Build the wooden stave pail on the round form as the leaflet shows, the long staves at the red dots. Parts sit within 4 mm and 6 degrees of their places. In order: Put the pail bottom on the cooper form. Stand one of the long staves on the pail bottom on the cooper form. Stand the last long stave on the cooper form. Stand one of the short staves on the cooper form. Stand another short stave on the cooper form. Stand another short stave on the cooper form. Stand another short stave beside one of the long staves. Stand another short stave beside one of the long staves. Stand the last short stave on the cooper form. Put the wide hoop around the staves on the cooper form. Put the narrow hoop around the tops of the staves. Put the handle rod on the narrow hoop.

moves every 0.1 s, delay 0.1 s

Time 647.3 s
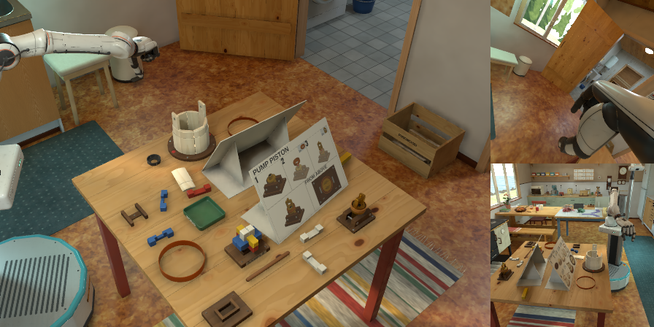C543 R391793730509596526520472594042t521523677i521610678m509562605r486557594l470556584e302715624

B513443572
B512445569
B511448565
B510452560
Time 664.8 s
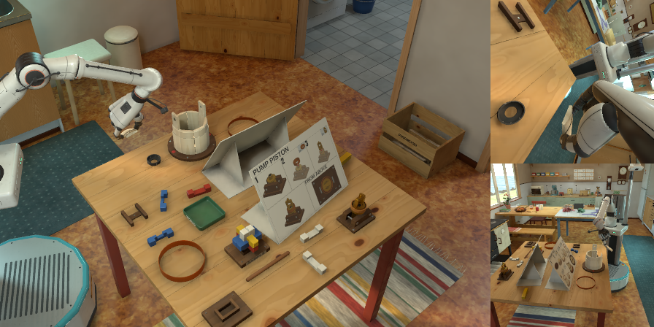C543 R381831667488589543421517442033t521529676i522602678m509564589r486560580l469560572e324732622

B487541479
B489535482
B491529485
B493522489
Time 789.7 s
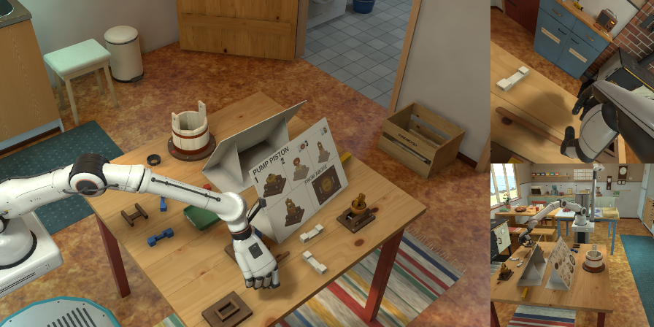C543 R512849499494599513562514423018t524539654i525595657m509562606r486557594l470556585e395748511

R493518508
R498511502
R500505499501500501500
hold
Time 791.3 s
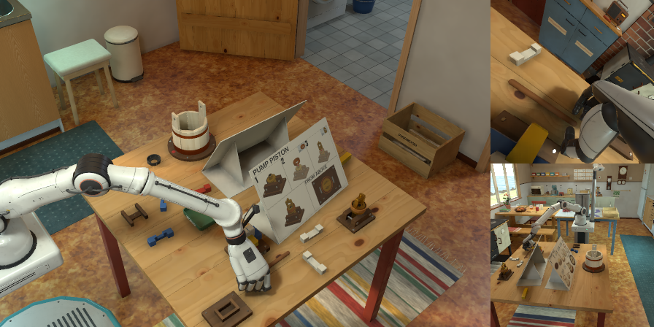C543 R506862505489599513563517424017t524539654i525593656m509562606r486557594l470556585e396751513

hold
Ri499500500
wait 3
Rt500503500i500497500
Rt500505500i500495500
Ri501495500
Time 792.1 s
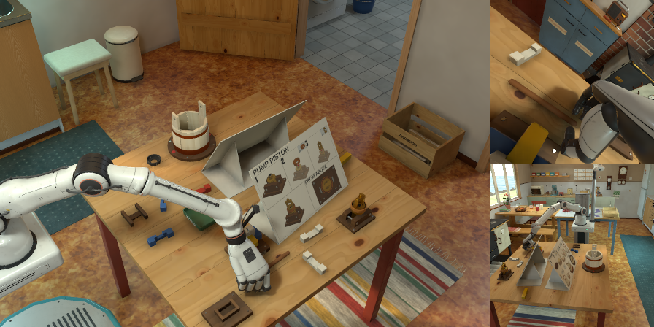C543 R506862505489598513563517424017t524540654i524593656m509562606r486557594l470556585e396750513

Ri501495500
Rt500502500i501495500
Ri500495500
Rt500503500i500495500
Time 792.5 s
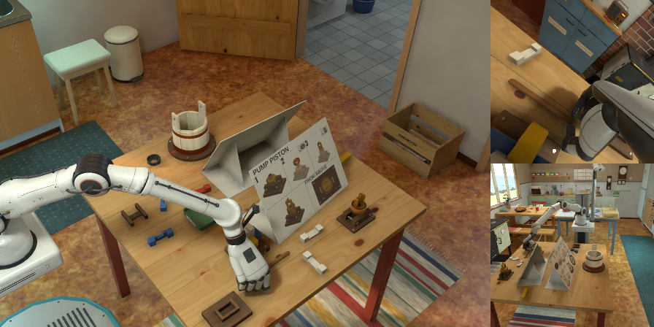C543 R506862505489598513563517424009t524544654i525587657m509562606r486557594l470556585e396751513

Rt500503500i500495500
Rt500504500i501495500
Rt500504500i501495500
Rt500504500i501495500
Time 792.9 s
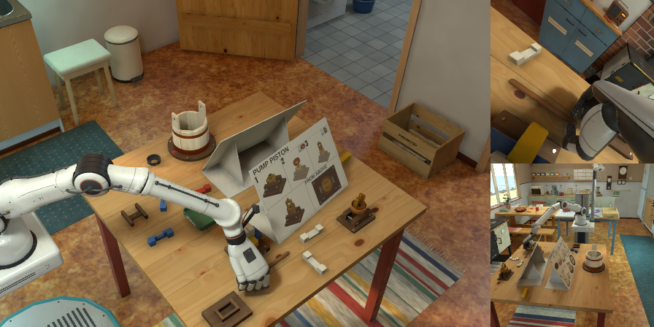C543 R506862505489598513563517424003t524548655i526582657m509562606r486557594l470556585e396751513

Rt500504500i500495500
Rt500502498i500497498m500500499
Rt501508496i501492495m500500496r500500497l500500497
Rt502513493i503487492m500499495r500500496l501500496
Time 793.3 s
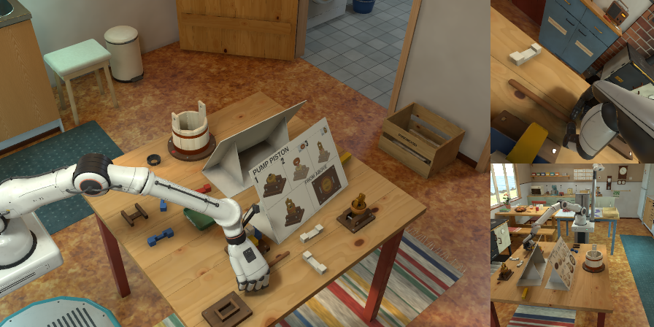C543 R506862505489598513563517424000t524550655i526578658m509562605r486557594l470556585e396750513

Rt502515493i503487492m500500495r500500496
R500502499t502517492i503485492m500500495r500500496l501501496
Rm500500496r500500496
R501503499m500500496r500500496l501501497
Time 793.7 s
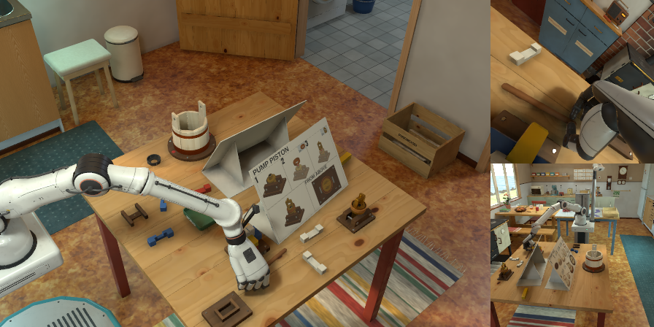C543 R506862505489598513563517424000t524550655i528578657m509562599r486557589l470556580e396751513

R501503498i499485491m500500496r499501496l500501497
Rm500500496r499501496l500501497
Rm500500496r499501496l500501497
Rt505516492m500501496r500501497l500501497
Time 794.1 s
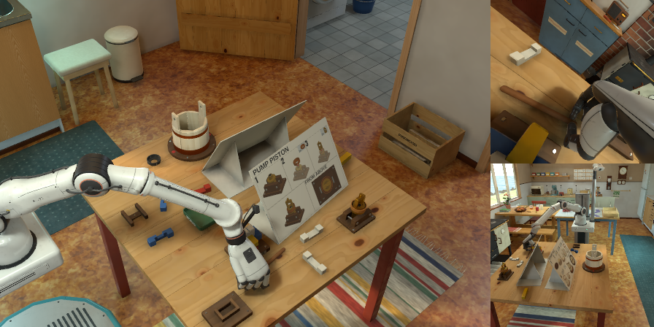C543 R506862505489598513563517424000t522550655i526578658m509562594r486558584l470558576e396751513

hold
Rm500502498r500502498l500501498
R500501499
R500499499
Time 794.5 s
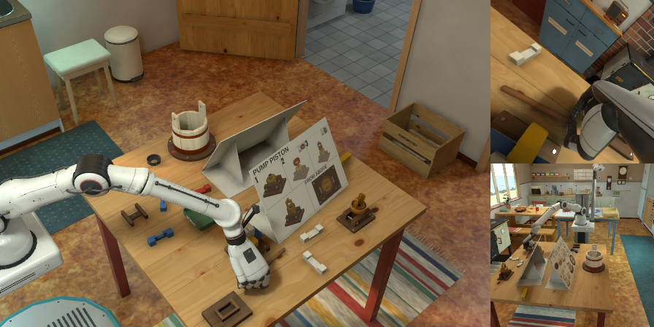C543 R506862505489598513563517424000t523550655i526578658m509564589r486559580l469559573e396751513

R500496499r499502499
R500490499501500499500
R500485498
R500480498502501498500
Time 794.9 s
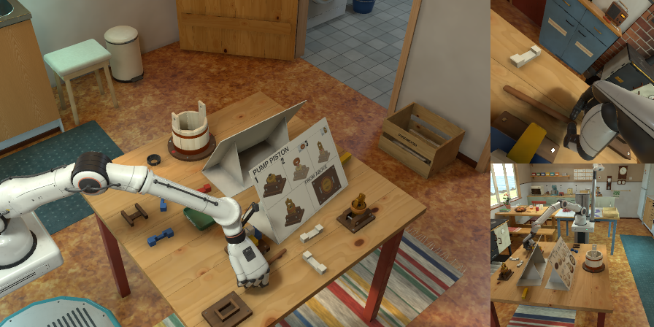C543 R506859505490598514563517425000t524550655i526578658m509564589r485561579l469559572e395749513

R500479498502501497500
R501483498502500498500
R501489498
R500496498501501500500
